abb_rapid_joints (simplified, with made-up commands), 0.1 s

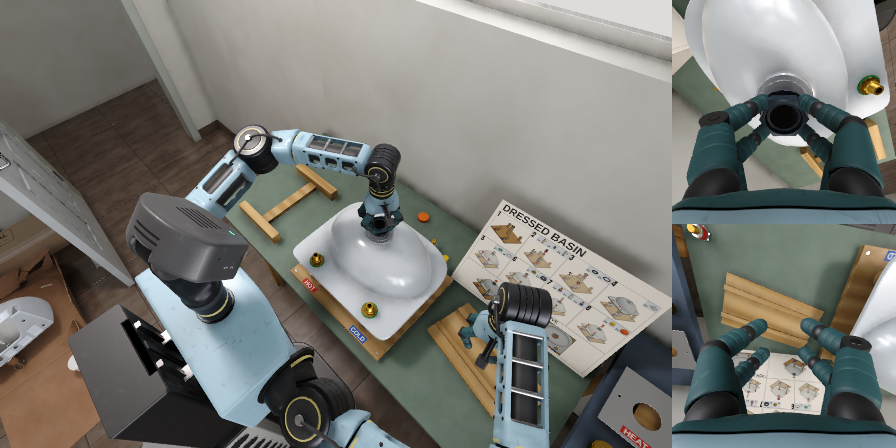R joints 114 79 -103 110 -82 99 113, 420 -369 251, 0 0 -100, -14 99 0, 33, tips 18 -25 131, 19 25 131, -19 24 131, -19 -25 131. L joints 107 12 -96 78 -73 91 -149, 491 1 271, 1 0 -100, -83 55 -1, 26, tips 19 21 129, 19 -22 131, -19 -22 130, -19 23 131. Torso joints 668. Base. Camera 82 -343 1013, 35 47 -81, 73 -68 -7
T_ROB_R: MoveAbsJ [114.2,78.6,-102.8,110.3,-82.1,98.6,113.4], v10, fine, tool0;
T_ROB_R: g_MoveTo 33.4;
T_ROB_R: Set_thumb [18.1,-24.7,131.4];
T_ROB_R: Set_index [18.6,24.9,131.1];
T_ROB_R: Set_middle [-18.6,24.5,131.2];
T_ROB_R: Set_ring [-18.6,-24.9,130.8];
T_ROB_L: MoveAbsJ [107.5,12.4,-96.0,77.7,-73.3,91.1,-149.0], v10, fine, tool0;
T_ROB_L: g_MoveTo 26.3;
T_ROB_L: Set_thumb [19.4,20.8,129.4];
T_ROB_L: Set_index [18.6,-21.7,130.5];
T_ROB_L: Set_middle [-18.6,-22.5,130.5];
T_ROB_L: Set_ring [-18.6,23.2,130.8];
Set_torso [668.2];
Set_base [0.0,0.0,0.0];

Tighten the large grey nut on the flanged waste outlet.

T_ROB_R: MoveAbsJ [114.2,78.6,-102.8,110.3,-82.1,98.6,113.5], v10, fine, tool0;
T_ROB_R: g_MoveTo 33.8;
T_ROB_R: Set_thumb [18.1,-24.9,131.4];
T_ROB_R: Set_index [18.6,25.1,131.2];
T_ROB_R: Set_middle [-18.6,24.8,131.3];
T_ROB_R: Set_ring [-18.6,-24.6,131.1];
T_ROB_L: MoveAbsJ [107.5,12.1,-96.1,76.8,-72.9,91.7,-148.1], v40, fine, tool0;
T_ROB_L: g_MoveTo 12.9;
T_ROB_L: Set_thumb [19.4,19.8,129.4];
T_ROB_L: Set_index [18.6,-22.7,130.5];
T_ROB_L: Set_middle [-18.6,-23.5,130.5];
T_ROB_L: Set_ring [-18.6,22.2,130.8];
